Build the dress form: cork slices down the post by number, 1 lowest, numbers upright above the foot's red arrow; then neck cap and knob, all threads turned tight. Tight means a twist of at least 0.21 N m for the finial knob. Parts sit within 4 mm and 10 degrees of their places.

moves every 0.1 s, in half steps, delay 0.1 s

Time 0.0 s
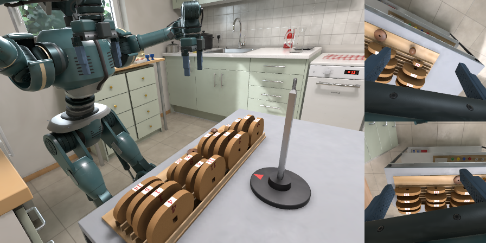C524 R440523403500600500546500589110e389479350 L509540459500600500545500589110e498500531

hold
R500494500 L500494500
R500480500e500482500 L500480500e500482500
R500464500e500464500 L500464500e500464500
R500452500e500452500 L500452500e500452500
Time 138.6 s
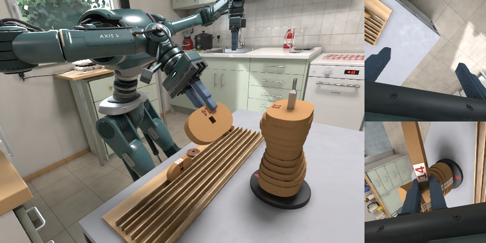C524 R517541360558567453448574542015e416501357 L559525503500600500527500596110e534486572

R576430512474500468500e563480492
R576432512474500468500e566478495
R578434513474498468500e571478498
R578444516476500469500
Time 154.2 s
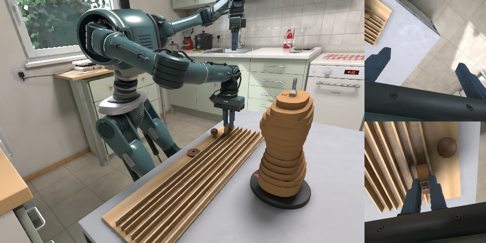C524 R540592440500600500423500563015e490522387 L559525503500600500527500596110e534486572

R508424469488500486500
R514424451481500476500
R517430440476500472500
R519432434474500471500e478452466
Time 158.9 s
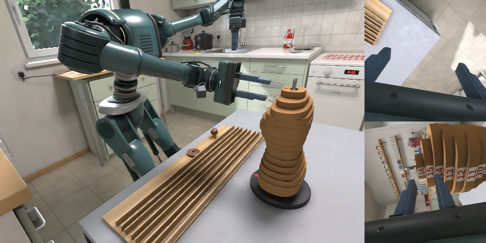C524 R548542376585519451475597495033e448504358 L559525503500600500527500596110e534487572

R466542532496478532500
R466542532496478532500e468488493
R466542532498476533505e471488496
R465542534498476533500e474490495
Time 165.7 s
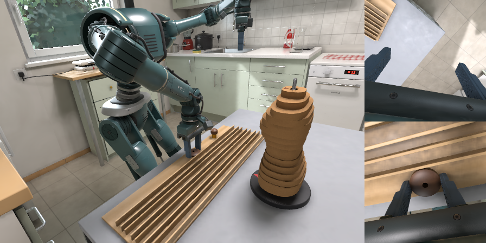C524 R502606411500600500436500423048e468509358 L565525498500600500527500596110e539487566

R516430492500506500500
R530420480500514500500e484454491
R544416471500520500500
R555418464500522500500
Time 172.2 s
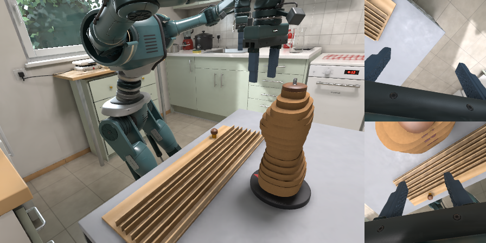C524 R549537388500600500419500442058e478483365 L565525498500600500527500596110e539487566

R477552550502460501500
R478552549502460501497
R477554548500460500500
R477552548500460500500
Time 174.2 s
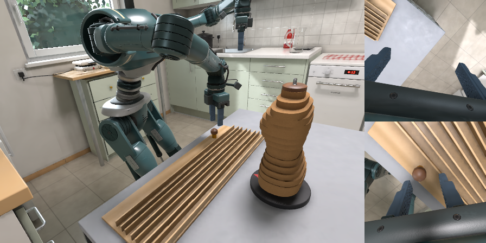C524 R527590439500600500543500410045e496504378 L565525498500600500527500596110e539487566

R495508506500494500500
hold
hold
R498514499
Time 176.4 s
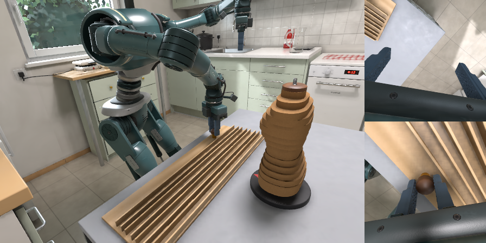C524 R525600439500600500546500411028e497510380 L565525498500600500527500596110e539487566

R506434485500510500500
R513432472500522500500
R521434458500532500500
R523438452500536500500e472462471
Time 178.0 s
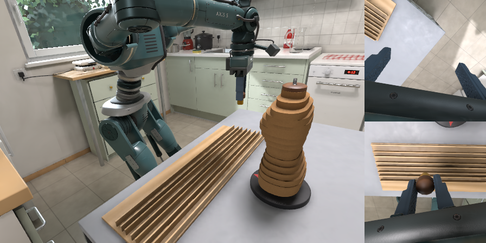C524 R543550402500600500451500413028e478487365 L565525498500600500527500596110e539487566

R527442448500538500500
R527442448498538499500
R526442449500540500500e501474508
R524442448499540502500
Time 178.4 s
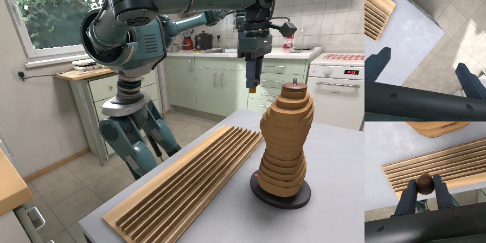C524 R549538391500600501429501430028e478483365 L565525498500600500527500596110e539487566

R528444443499538502500
R530448440498538499500
R531452438498538499500
R529456442498534499500
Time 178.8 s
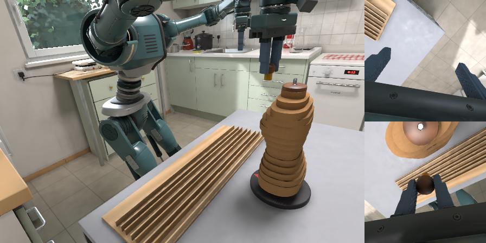C524 R555527379500600500412500453028e480479368 L565525498500600500527500596110e539487566

R523466452500526500500
R518478466500518500500
R510490480500510500500
R503496492
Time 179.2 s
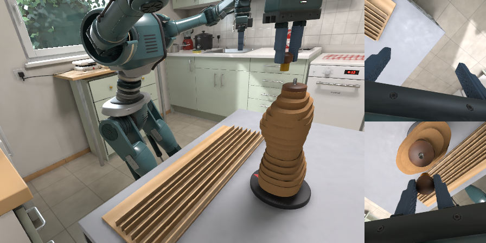C524 R558522371500600500406500466028e484478371 L565525498500600500527500596110e539487566

hold
hold
R502500497500494500500
R503502492500486500500
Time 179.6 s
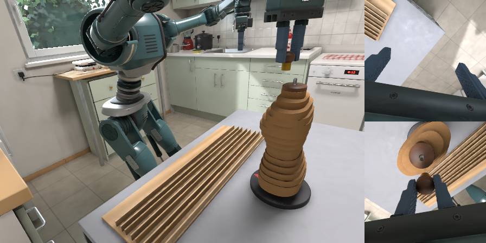C524 R558521370500600500406500465028e484478372 L565525498500600500527500596110e539487566

R504502488500478500500
R505502486498474499500
R506502485498470499500e506496505
R508502483500468500500
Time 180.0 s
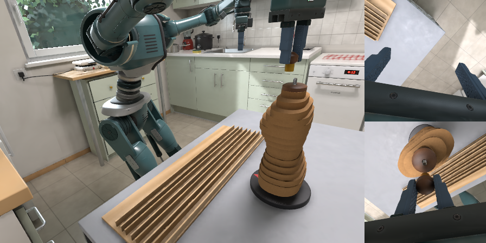C524 R560522367500600500416500446028e485478372 L565525498500600500527500596110e539487566

R506502482500468500500
R505504484500470500500
R504502488500476500500
R503502492500482500500
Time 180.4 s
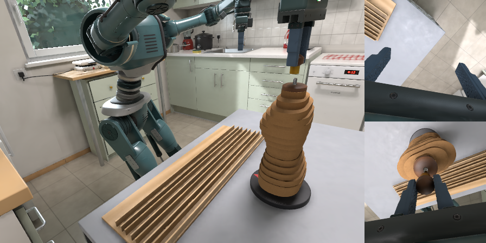C524 R561522364500600500427500432028e487479373 L565525498500600500527500596110e539487566

R502506497
R502512497500496500500
hold
hold
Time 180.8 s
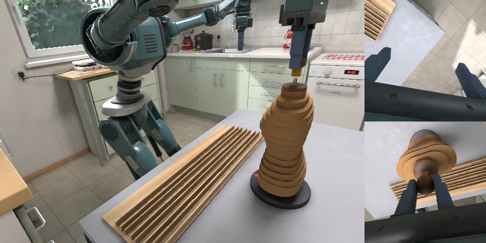C524 R561524364500600500430500428028e487480373 L565525498500600500527500596110e539487566

hold
R499506502
R498514499
R498518499
R500518500
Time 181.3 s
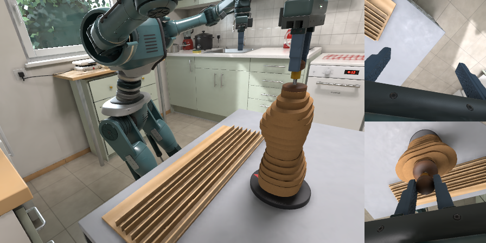C524 R561526364500600500430500428028e487481372 L565525498500600500527500596110e539487566

R500512500
hold
hold
R502504501500546500500
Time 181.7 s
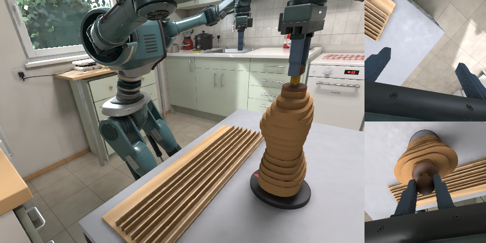C524 R561527364500600500430500428028e487482372 L565525498500600500527500596110e539487566

R502504501500592500500e500494503
R500504500500614500500
R500504500500616500500
R502504501500616500500e499494502
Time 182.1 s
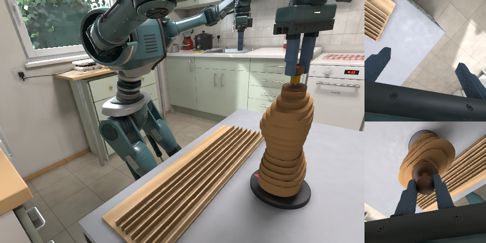C524 R561527364500600500402500481028e487481372 L565525498500600500527500596110e539487566

R502504501500616500500
R502504501500616500500
R502504501500616500500e499496502
R502504501500616500500
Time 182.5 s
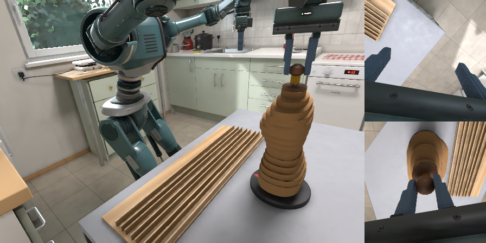C524 R561527364500600500419500559028e487480373 L565525498500600500527500596110e539487566

R502504501500616500500
R502504501500616500500e500494503
R502504501500616500500
R502504501500616500500
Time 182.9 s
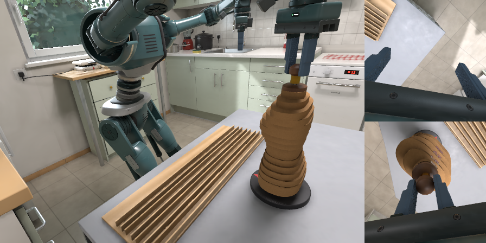C524 R561527364500600500489500599028e487479373 L565525498500600500527500596110e539487566

R502504501500616500500e500492503
R502504501500616500500
R502504501500616500500
R500504500500616500500e500494503
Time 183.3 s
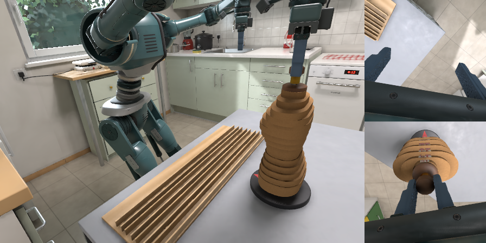C524 R561528364500600500565500576028e486477374 L565525498500600500527500596110e539486566

R500504500500616500500
R500504500500616500500
R500504500500614500500e503492502
R500504500500616500500
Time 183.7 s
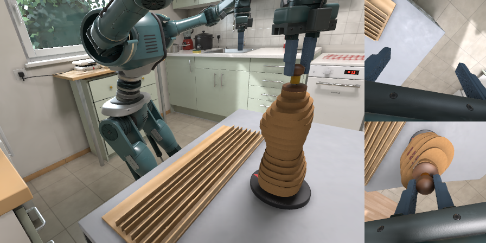C524 R561528364500600500600500504028e486476374 L565525498500600500527500596110e539487566

R500504500500616500500
R500504500500616500500
R500502500500616500500
R500502500500616500500
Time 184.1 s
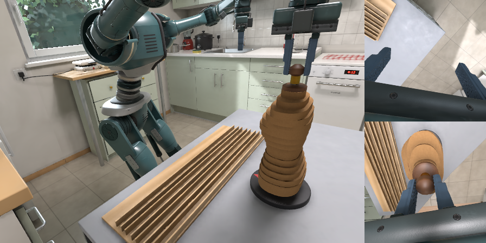C524 R561528364500600500571500429028e486475375 L565525498500600500527500596110e539487566

R500504500500608500510
R500502500500570500507
R500502500500528500500
hold
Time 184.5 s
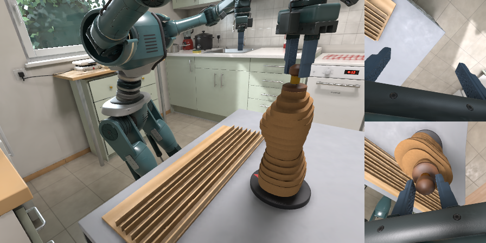C524 R561528364500600500516500401035e486475375 L565525498500600500527500596110e539487566

R500500500500492500500
R500500500500452500500
R500500500500410500500e500502500
R500500500500388500500
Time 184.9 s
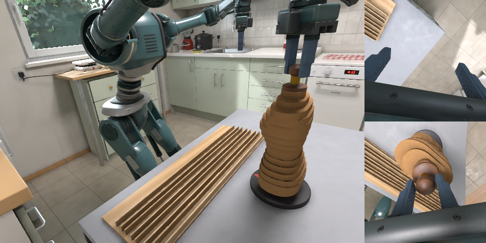C524 R561528364500600500546500411035e486476374 L565525498500600500527500596110e539487566

R500498500500384500500
R500500500500384500500
R500500500500384500500e501504498
R500502500500382500500
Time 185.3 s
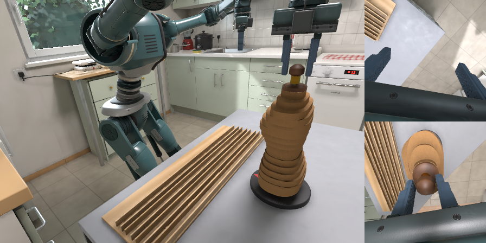C524 R561528364500600500593500464035e486477374 L565525498500600500527500596110e539487566

R500498500500382500500
R500500500500382500500e502506497
R500500500500384500500
R499500502500384500500
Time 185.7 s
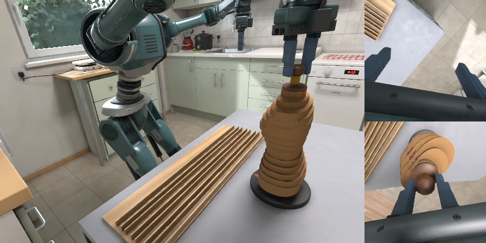C524 R561528364500600500589500546035e486478373 L565525498500600500527500596110e539486566

R500502500500384500500e503504500
R500500500500382500500
R500498500500382500500
R500500500500382500500e501504498
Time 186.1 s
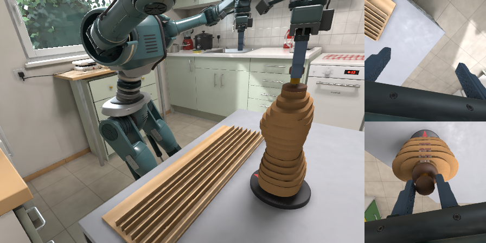C524 R561528364500600500525500597035e486480373 L565525498500600500527500596110e539487566

R500502500500384500500
R500500500500384500500
R500500500499384502500e499504502
R500500500498382499500
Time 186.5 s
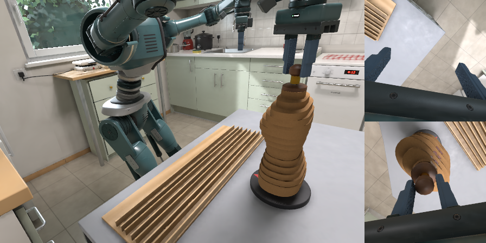C524 R561528364500600500445500584035e487481372 L565525498500600500527500596110e539487566

R502498501500382500500
R500500500500384500500e498504499
R500500500500384500500
R498500499500382500500
